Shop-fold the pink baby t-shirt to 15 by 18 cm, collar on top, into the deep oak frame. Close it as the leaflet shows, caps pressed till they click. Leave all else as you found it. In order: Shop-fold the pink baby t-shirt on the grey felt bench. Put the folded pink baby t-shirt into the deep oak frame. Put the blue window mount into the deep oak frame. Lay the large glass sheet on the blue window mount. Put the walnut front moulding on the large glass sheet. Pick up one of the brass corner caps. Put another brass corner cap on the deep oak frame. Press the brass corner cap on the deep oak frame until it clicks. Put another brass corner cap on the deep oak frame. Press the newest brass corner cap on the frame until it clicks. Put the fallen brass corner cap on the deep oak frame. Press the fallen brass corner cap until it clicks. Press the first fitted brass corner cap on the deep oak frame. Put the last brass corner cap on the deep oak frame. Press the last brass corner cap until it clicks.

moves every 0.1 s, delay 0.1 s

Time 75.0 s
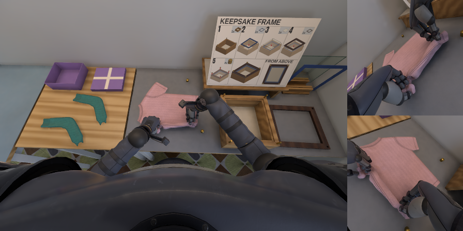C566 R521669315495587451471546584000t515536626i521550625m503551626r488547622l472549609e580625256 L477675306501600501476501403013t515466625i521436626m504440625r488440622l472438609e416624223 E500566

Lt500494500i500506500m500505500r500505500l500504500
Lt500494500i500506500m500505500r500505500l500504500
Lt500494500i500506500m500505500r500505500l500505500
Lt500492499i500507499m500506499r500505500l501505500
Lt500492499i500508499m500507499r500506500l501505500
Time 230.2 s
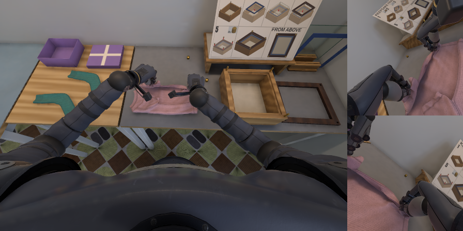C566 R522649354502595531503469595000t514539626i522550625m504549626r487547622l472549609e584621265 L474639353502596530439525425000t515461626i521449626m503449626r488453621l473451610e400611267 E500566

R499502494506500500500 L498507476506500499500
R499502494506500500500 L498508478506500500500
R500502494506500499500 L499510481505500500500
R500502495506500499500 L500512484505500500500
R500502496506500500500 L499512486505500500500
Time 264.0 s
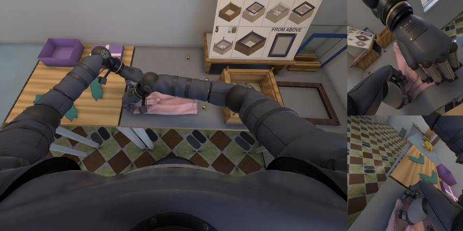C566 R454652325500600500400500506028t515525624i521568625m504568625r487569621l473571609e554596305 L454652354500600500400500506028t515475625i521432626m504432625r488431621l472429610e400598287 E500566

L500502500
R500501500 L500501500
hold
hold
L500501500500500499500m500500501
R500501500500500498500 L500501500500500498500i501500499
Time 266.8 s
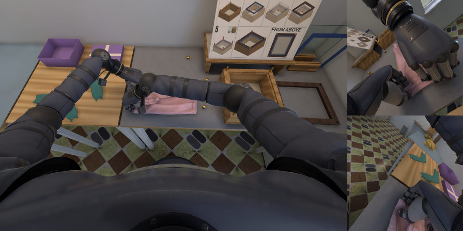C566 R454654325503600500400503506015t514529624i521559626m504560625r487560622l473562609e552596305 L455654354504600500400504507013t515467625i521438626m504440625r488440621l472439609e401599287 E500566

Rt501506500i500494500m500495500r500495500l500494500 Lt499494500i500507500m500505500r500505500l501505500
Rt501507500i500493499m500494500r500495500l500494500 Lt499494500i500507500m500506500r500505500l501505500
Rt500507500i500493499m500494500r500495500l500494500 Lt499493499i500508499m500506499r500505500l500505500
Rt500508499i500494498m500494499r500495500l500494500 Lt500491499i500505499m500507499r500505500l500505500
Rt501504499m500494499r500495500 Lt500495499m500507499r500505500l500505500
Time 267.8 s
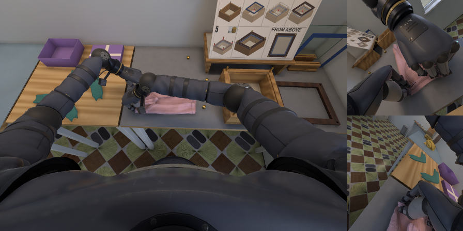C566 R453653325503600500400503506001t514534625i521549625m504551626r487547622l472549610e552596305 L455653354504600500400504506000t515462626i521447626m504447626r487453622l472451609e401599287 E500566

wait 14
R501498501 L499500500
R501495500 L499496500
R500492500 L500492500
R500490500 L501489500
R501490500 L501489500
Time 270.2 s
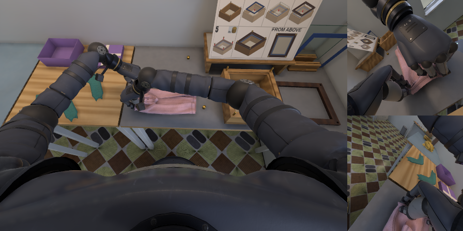C567 R454646324503600500400503506000t514535625i521549625m504551626r487547622l472549610e554593307 L455646354503600500400503506000t516461625i522447626m504448626r487453622l472451609e399597287 E500566

hold
L500500500
hold
R500499500 L500499500
R502497500 L502497500
R504495499 L505495500500500501500
R508492499 L508492499500500502500
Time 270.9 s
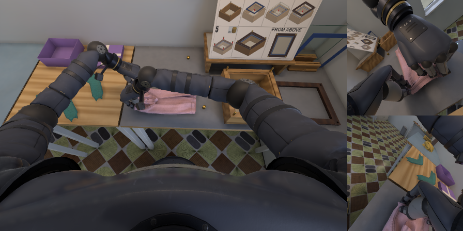C566 R455645325503600500400503506000t514535625i521549625m504551626r487547622l472549610e555593307 L455645354504600500400504506000t516461625i522447626m504448626r487453622l472451609e399596287 E500566

R511489500500500501500e513494504 L510490499500500502500
R512487500500500502500 L512487499500500502500
R513487499 L514486499500500503500
R514487498500500501500 L514486499500500503500
R514487499500500501500 L514487500500500503500
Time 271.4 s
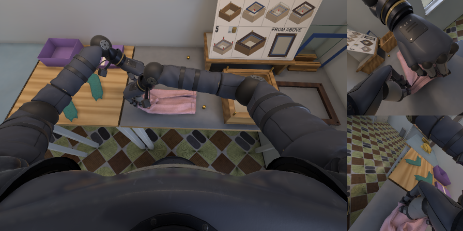C566 R460640324501600500400501506000t514535625i521549625m504551626r487547622l472549610e561591308 L461640353499600500400499506000t516461625i522447626m504448626r487453622l472451609e400595289 E500566

R515489499500500502500 L516489499500500503500
R517491499500500502500 L517491499500500503500
R518493499500500502500 L518492499500500503500
R518493499500500502500 L519493499500500503500
R518493499499500502500 L518493499501500504500
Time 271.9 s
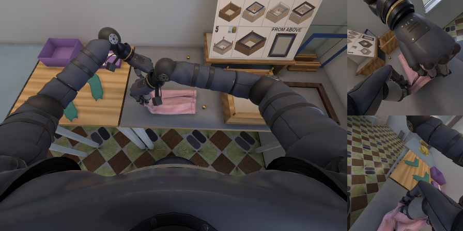C566 R468634324498600501400498506000t514535625i521549625m504551626r487547622l472549610e571589308 L469634353494600500400494506000t516461625i522447626m504448626r487453622l472451609e404594294 E500566

R518493499499500502500 L518492499501500504500
R518493499500500502500 L519493499500500504500
R518494498500500502500 L519494499500500503500
R518497498 L519497499500500503500
R519500499500500502500 L519499499500500504500
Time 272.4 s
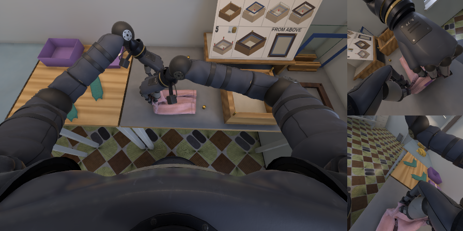C566 R478630323494600500400494507000t514535625i521549625m504551626r487547622l472549610e582589305 L479630352487599500401487506000t516461625i522447626m504448626r487453622l472451609e411592299 E500566

R519501499 L519500499500500504500
R520501499500500502500 L520501499500500504500
R519500499500500502500 L520501498500500504500
R520501499500500502500 L520500499501500504500e515495509
R519501498500500502500 L520501499501500504500
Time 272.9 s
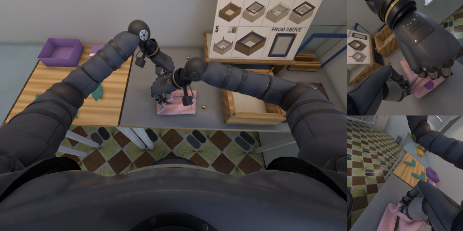C566 R488630323490600501401490507000t514535625i521549625m504551626r487547622l472549610e593588300 L489630352479598500402479506000t516461625i522448626m504448626r487453622l472451609e419591303 E500566

R519501499500500502500 L520501499501500503500
R519501499500499502500 L519501499500500503500
R519503499499500502500 L519502499500500504500
R519505498499500502500e518495488 L519504499500500504500
R519506498500500502500 L519506498500501503500
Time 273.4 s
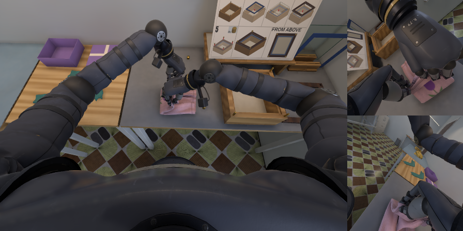C566 R498631322486599500401486507000t514535625i521549625m504551626r487547622l472549610e603587294 L499631351472596501404472506000t516461625i522448626m504448626r487453622l472451609e429590307 E500566

R518506499500500502500 L518507498500500503500
R518507499500500502500 L518506499501500504500
R518507499500500502500 L518506500501500504500
R518506499500500502500 L519506499500500504500
R518506499500500502500 L519506499500500503500
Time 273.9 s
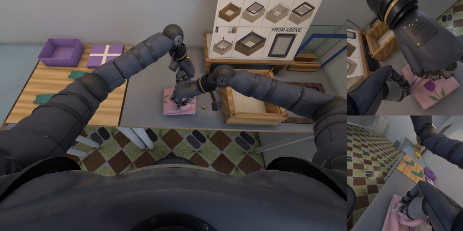C566 R508635321482598500402482506000t514535625i521549625m504551626r487547622l472549610e611586287 L509635351466594501406466506000t516461625i522448626m504448626r487453622l472451609e440589309 E500566

R518507499500500502500 L518507499501500503500
R517508499500500502500 L517508498501500503500
R517510499500500502500 L517509498500500503500e520493504
R516511499500500502500 L517510499500500503500e519489505
R516511499500500502500 L516511500501500503500e519488505
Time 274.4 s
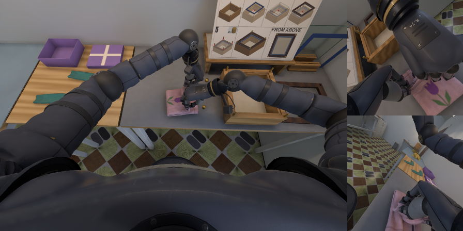C566 R518639321478598501403478506000t514535625i521549625m504551626r487547622l472549610e617585280 L519639350460592501409460506000t516461625i522448626m504448626r487453622l472451609e451587310 E500566

R516511499500500502500 L516511499501500503500e520489503
R515511498 L515510499500500503500e521489502
R513509498500500501500 L513509499500500502500e519492500
R510507499500500501500 L510507499500500502500e515494499
R507505500500500501500 L507505499e511495500
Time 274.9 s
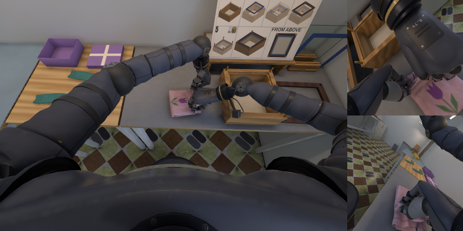C566 R525645320475597501403475506000t514535625i521549625m504551626r487547622l472549610e621586274 L527644350454589501411454506000t515461625i522448626m504448626r487453622l472451609e461581312 E500566

R505503500 L505503500e507496500
hold
hold
hold
R501502501500499501500 L499502501500499501500
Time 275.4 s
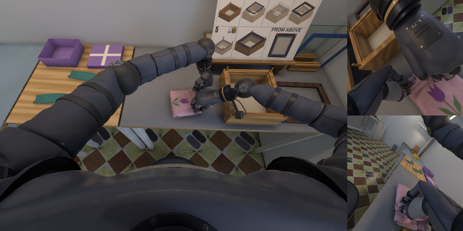C566 R528646320474597501404474506000t514535625i521549625m504551626r487547622l472549610e622586272 L529646350453588501412453506000t515461625i522448626m504448626r487453622l472451609e465579311 E500566

R503503502500497501500 L499503503500497501500
R504503503500496501500 L499503503500496501500
R503503503500496501500 L499503503500497501500
R503503503500497501500 L499503503500497501500
R503503503500497501500 L499503503500497501500
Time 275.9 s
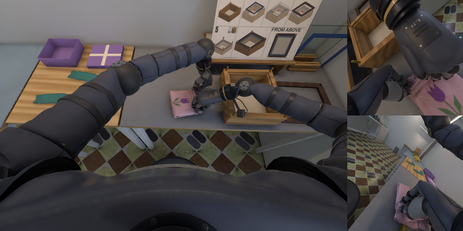C566 R529647321473596500404473502000t514535625i521549625m504551626r487547622l472549610e621587272 L528647351452588499412452502000t515461625i522448626m504448626r487453622l472451609e466579311 E500566

R504503503500497501500 L499503503500497501500
R504503502500496501500 L499503502500497501500
R502502502 L499502502501498501500
L500501501
R500500500 L500500500
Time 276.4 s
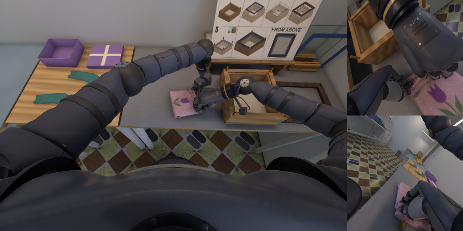C566 R531649323471596498404471496000t514535625i521549625m504551626r487547622l472549610e620588273 L528649352450587497413450497000t515461625i522448626m504448626r487453622l472451609e468579310 E500566

hold
hold
Rm500495497 L499500500500500499500t501481493l500499500
R500500500500500499500t502512496i499498499m500501499r500506501l499505500 L499499500500500497500t501490496i499504498m500499498r499494501l498494501
R500500500500500497500t501497499i500512502m500513500r499516501l498515501 L499499500500500495500t500505499i499491501m500489500r499485501l498485501
R499500500500500497500t501487499i500519501m500518499r499523500l499521500 L499500500500500493500t500517499i499482499m500485499r499477500l499479501e483501504
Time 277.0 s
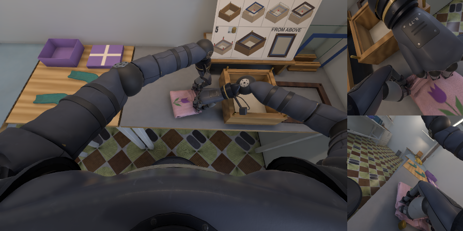C566 R531649323471596498404471496000t514535625i521549625m504552626r487548622l472550610e620588273 L528649352452588497412452497000t515461625i522447626m504447626r487452622l472450609e467580311 E500566

R499500500500500497500t501485499i500523499r500520500l501519500 L498500500500500492500t500519499i499481499m500482499r500483500l502480499
R499500500500500496500t500488500m500511500r501510499 L498499500501500491500m500489500r501492499e479503504
R499499500500500496500t500495500r501504499l502506499 L499499500501500490500t500505500i500495500r501495499
R499499500501500496500i500502500l501503499 L498499500500500491500i500499500m500499500
R499499500501500496500m500501500 L499499499500500492500
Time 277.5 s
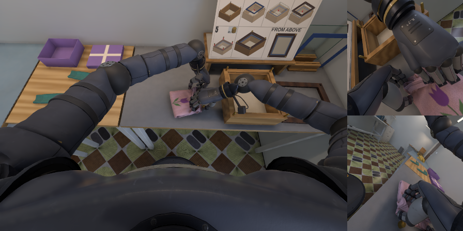C566 R531649323478597498403478496036t515521624i521573625m504571625r487572622l472573610e619587275 L528649352466594498406466497037t515479624i521427625m504428626r487431622l473426609e457581312 E500566

R499499500500500497500 L499500499500500494500
L499500500500500496500
R500500499500500499500 L499500500500499497500
hold
R500500500 L500500500
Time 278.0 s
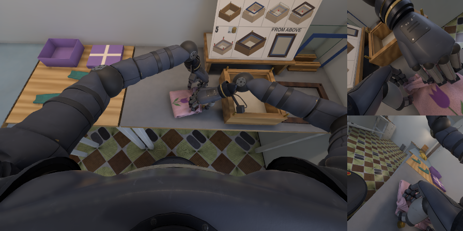C567 R531649323482598499402482496036t515521624i521572625m504572625r487572621l473575609e619586276 L528648352476597498403476496036t515479624i521428625m504428625r487428621l473425609e451584312 E500566

hold
hold
hold
R500500500500500499500 L500500499500500499500
R501500500500500498500 L501500499501500497500
R501500499500500496500 L501500499501500496500
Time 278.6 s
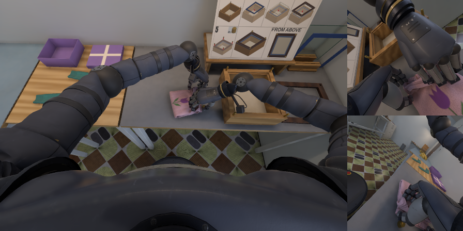C566 R531649323483599499402483496036t515521624i521572625m504572625r487572621l473575609e619586276 L528648352477597498403476496036t515479624i521428625m504428625r487428621l473425609e450584312 E500566

R502500499501500495500 L501501499500500495500
R502500500501500495500 L502501498500500493500
R503500500500500494500 L503501498501500493500
R504500500500500494500e500493506 L503501499501500493500e492504498
R506500500501500494500 L505501499500500492500
